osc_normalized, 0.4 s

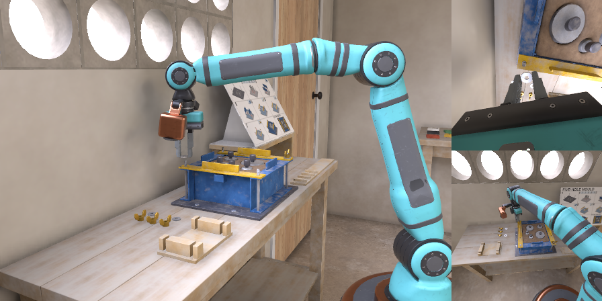R 758 204 150, 0 0 -100, -98 -21 0, 23. Camera 304 1252 385, 29 -94 -20, -96 -30 -1

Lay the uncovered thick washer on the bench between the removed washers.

[0.061, 0.447, -0.369, -0.012, 0.003, -0.324, 1.00]
